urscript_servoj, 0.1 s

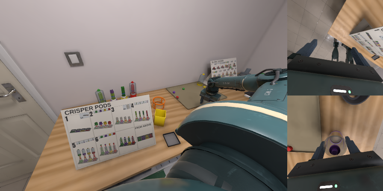R joints 56 102 -91 65 -79 57 60, 196 -773 90, -3 -20 -98, -99 11 1, 63. L joints 129 42 -111 89 118 -97 43, 472 236 385, 0 0 -100, 0 -100 0, 110. Torso joints 426. Base. Head -41 36. Camera 95 -58 570, 61 -53 -58, -66 -75 0
servoj([0.9758, 1.7735, -1.5811, 1.1372, -1.3863, 0.9913, 1.0474]) # right
rq_move(109) # right
servoj([2.2450, 0.7405, -1.9349, 1.5479, 2.0509, -1.6973, 0.7475]) # left
rq_move(0) # left
set_torso([0.426])
set_base([0.000, 0.000, 0.0000])
set_head([-0.7160, 0.6247])

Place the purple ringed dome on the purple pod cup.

servoj([0.9756, 1.7703, -1.5783, 1.1349, -1.3882, 0.9936, 1.0490]) # right
rq_move(130) # right
set_head([-0.7183, 0.6246])
